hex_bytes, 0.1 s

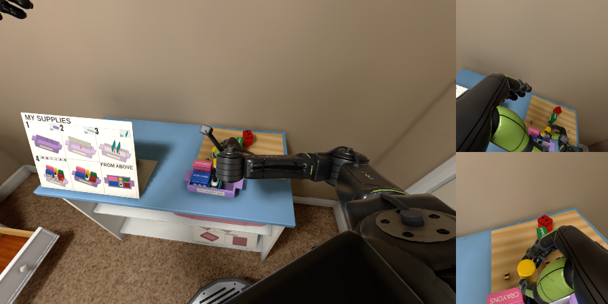R -37 483 434, -52 74 42, 64 1 76, 21, tips 15 26 125, 24 62 126, 6 63 125, -10 42 56, -22 42 51. L -253 32 263, 75 62 22, 36 -11 -93, 96, tips 15 12 123, 21 -106 124, 4 -106 125, -13 -107 122, -28 -104 102. Base. Head -25 48. Camera 1423, 0 75 67, 100 0 0

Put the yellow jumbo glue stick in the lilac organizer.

7AA804858800800800EE8800800800800800800800800800800800800800800800800800800800800800000800800800800800800800800800800800800800800800800800800800800
